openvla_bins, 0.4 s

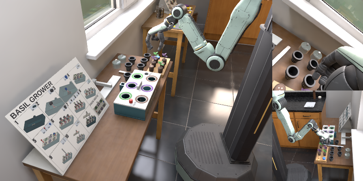R 118 -269 1309, 1 79 61, -90 -26 36, 37, tips 20 28 149, 31 84 149, 8 84 150, -13 48 80. Base. Camera 730, -1 -80 -60

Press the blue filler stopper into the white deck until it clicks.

149 114 196 127 132 132 83 128 128 128 128 128 128 128 128 128 128 128 128 128 128 128
